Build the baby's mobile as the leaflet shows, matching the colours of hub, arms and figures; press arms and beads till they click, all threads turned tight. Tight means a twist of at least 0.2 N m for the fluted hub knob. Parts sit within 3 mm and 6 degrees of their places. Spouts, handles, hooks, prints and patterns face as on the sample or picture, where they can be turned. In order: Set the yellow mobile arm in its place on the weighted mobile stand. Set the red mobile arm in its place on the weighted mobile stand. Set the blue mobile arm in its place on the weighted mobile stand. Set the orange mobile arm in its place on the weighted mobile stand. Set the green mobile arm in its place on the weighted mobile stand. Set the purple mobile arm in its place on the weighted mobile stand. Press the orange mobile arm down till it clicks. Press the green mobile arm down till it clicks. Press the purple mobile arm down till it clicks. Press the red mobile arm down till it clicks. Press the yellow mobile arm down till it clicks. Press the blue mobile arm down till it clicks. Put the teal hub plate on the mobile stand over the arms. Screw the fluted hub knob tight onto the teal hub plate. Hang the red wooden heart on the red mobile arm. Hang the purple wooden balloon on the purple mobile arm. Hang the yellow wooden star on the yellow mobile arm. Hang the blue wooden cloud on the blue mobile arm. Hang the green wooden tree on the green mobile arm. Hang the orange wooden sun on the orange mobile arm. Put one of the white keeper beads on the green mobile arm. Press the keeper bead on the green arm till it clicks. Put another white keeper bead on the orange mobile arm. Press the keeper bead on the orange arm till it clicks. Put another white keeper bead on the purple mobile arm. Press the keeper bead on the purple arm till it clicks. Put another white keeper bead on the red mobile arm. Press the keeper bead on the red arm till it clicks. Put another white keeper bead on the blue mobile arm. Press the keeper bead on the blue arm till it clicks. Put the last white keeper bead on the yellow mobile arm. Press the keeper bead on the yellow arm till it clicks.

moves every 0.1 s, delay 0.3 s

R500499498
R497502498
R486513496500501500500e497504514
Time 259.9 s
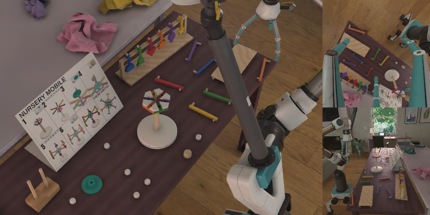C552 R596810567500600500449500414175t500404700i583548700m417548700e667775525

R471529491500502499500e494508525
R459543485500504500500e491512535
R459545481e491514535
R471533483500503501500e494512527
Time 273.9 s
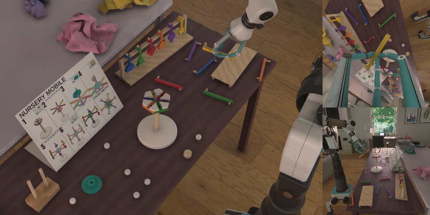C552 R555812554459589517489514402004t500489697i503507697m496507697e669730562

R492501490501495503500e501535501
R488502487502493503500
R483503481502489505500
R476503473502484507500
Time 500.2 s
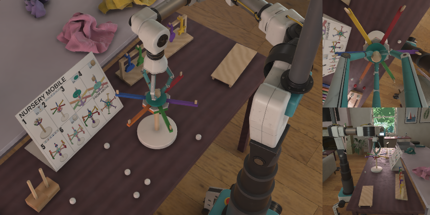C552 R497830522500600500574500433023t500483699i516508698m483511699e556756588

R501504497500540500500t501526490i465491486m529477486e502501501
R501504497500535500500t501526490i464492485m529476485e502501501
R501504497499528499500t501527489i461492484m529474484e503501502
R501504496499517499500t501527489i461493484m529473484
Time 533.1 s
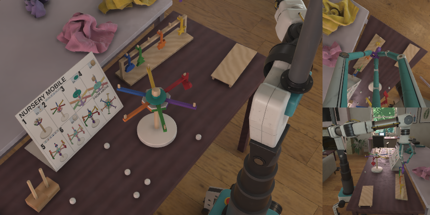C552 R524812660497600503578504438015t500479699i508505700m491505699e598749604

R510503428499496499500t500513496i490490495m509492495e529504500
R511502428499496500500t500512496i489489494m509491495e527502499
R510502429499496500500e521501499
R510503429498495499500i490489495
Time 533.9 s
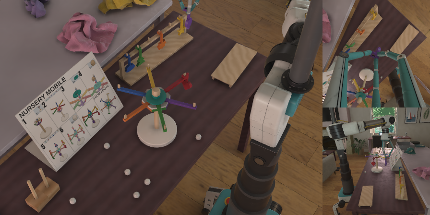C552 R530811615497600503585504447014t500478699i508504699m491504698e619750604

R510502430499495499500t500510498i494492497
R510502430499495499500t500511497i492491496m506493497
R510502430499495499500i494492497m505494498e488496500
R511502430499496499500t500510497i494493497m504495498
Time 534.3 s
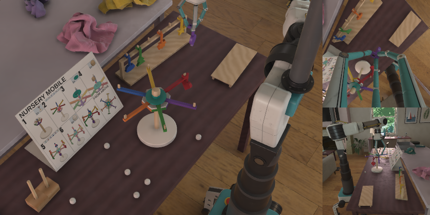C552 R533812588497600503588504452015t500478699i508504699m491504699e621751604

R511502430499496499500t500509498
R510503430499496500500t500510498
R510503430499495500500
R510503430499495500500
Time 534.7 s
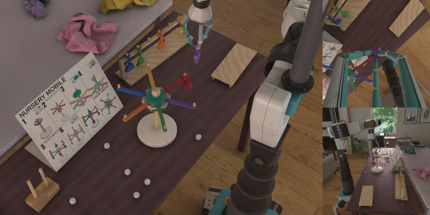C552 R536813568498600502590503456015t500478699i508504699m490504699e616750604

R510502430499495499500e451495494
R510502430499496499500e445492490
R510503430499496499500e440491486
R510504430499496499500
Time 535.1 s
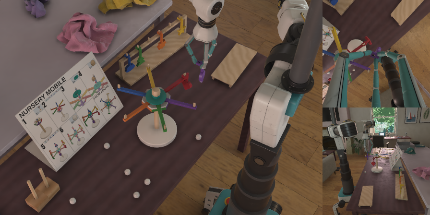C552 R539815542498600502592503462015t500478699i508504699m490504699e603749604

R502509440499496500500
R490517456499497500500
R483521475499498500500
R483518490
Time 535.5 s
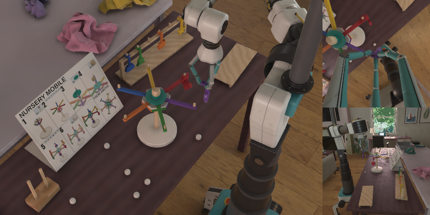C552 R542816518499600502594502466015t500478699i508504699m490504699e580746599

R488512499
R493506501
R497503500
hold
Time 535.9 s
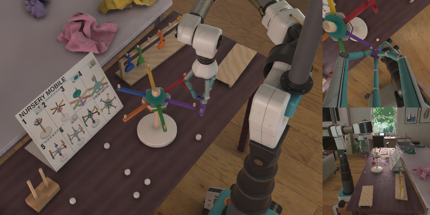C552 R537823510499600501595501468015t500478699i508504699m490504699e565748593

hold
hold
hold
hold
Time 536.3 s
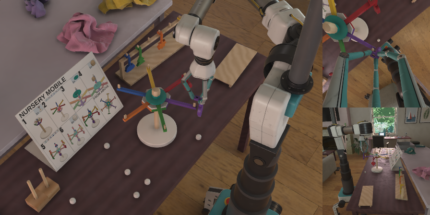C552 R536824511499600501595501468015t500478699i508504699m490504699e565750593

R500499498t500511497i495493498m504494498
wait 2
R498507500500499500500
R496514501501498500500
R496518502
R497518501501498500500
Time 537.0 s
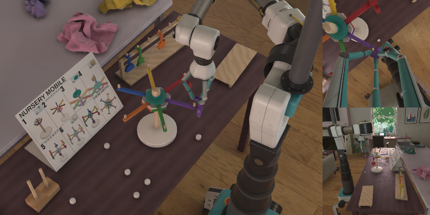C552 R536824511499600501595501468015t500478699i508504700m490504699e565750593

R498516500
R500514499
R500513499
R501512498e502505500
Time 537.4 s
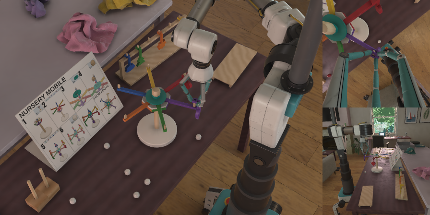C552 R534829511499600501595501470015t500478699i508504700m490504699e565753593

R501508498
R500504498
Rt500510497i494492496m505494497
Rt500511497i492490496m506492497
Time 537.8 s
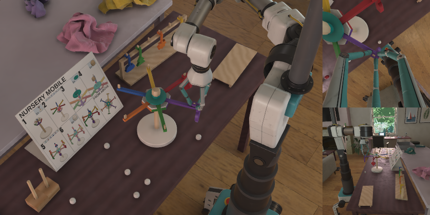C552 R534834512499600501596501471015t500478699i508504700m490504699e565756593

Rt500512497i491489495m508491496
Rt500512497i491489495
Rt500506498i495494497m504495498
Rt500500499i500500501m499500500
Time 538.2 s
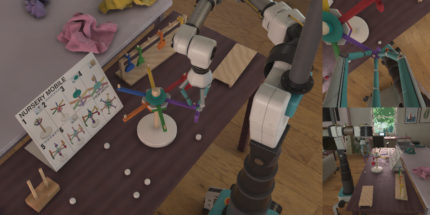C552 R534835512499600502596502471014t500479699i508505700m490505699e564755593

Rt500499500i501501500m499501500
Rt500498501i502501500m498501500
Rt500497501m498501500
Rt500496501i503501500m497501500
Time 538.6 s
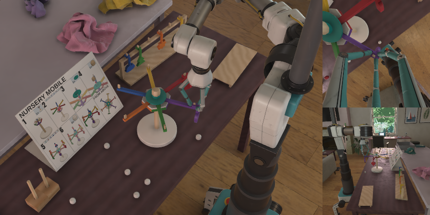C552 R534835512499600502596502471016t500478698i509506700m490505699e564755593

Rt500489501i511505500m489506500
Rt500483501i515508499m487508500
Rt500482502i512507500
Rt500485501
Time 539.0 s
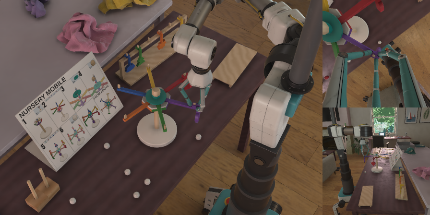C552 R534835512499600502596502471021t500478698i511507700m487507699e564755593

Rt500489501
Rt500491501
hold
Rt500495502
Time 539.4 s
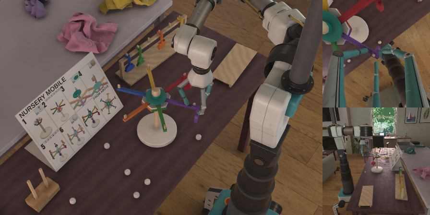C552 R534835511499600501596502471049t500464699i525515700m475514699e564755593

Rt500496502
Rt500497502
Rt500497501
Rt500498501
Rt500498501
Rt500499501
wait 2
Rt500499500
Rt500499500
Rt500501500
R501496499
R501490499
R501482499
R500477498t500502500
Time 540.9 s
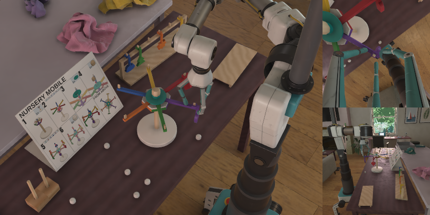C552 R534835512498600502596502471051t500462700i525515700m475515699e564755593

R500474504t500504500
R499473512500501500500t500502500i501500500
R499475529500503500500t500502499
R497480546500505500500t500506498i494496498m506497499
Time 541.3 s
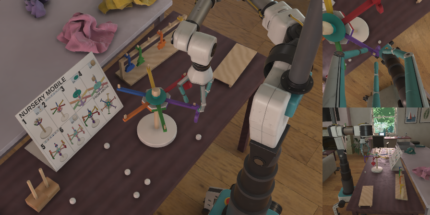C552 R534832512499600501596502471050t500463700i525515700m475515699e565753593

R497484559501506500500t500504500i501500500m500500501
R496487565501506500500t500505499i494497498m506497499e567497521
R496489566501506500500t500500501i504502501m497502501
R496492567501506500500
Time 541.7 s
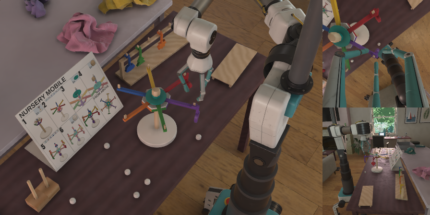C552 R533822520499600501595502468046t500468699i524514699m476514699e575749598

R496497568501506500500
R496502568501507501500i501501500m498501500
R495506568501507501500
R496510567501507501500
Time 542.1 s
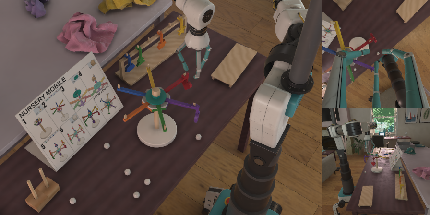C552 R532819543499600501592502462044t500471700i525514699m476514699e596749603

R495512567501506501500
R496513566501506500500
R496513566501506500500e522503500
R496513566501506501500
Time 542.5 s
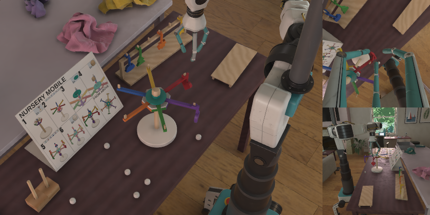C552 R531820564499600501589502455046t500470700i526515699m474515700e611752605

R496514567501507501500
R496514567501507501500
R496514567501507501500
R495513566501506501500
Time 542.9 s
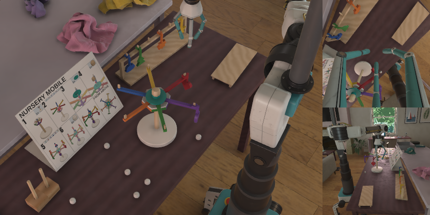C552 R530825587499600502586502449046t500470700i526515699m474515700e618754605

R496513566501506501500
R496513566501506501500
R496514566502506501500
R496513566502506501500e476503501
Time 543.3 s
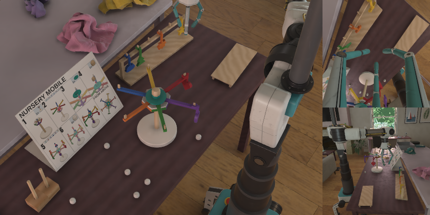C552 R528830610498600502582503442046t500470700i526515699m474515700e618755605

R496514566502507501500
R496515565501507501500
R496522555
R497529542501504500500
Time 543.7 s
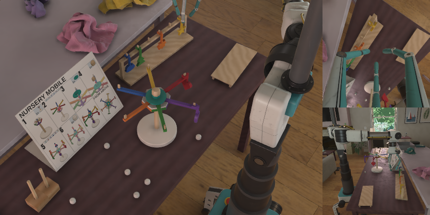C552 R527835633497600502577503437046t500470700i526515699m474515700e613757605

R498530525
R499525512
R500516503
hold
